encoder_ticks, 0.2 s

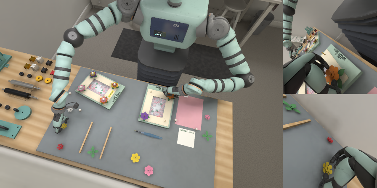R joints 74 59 -97 54 -96 30 -162, 645 -429 12, 0 0 -100, 99 -11 0, 20, tips 14 16 91, 14 61 91, 5 37 62. L joints 36 53 -46 127 97 -77 -4, 325 100 47, 0 0 -100, 1 100 0, 21, tips 14 -15 91, 14 -61 91, 5 -37 57. Torso joints 277. Base. Camera 812 14 911, -46 -8 -88, -24 97 4
2890,2719,945,2660,957,2384,201,20,14,16,91,14,61,91,5,37,62,2462,2653,1530,3490,3151,1170,2003,21,14,-15,91,14,-61,91,5,-37,57,277,0,0,2048

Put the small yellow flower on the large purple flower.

2887,2717,947,2656,959,2382,199,17,14,17,91,15,56,91,5,37,61,2458,2651,1528,3489,3145,1171,2003,19,13,-17,90,14,-59,90,5,-37,56,277,0,0,2048
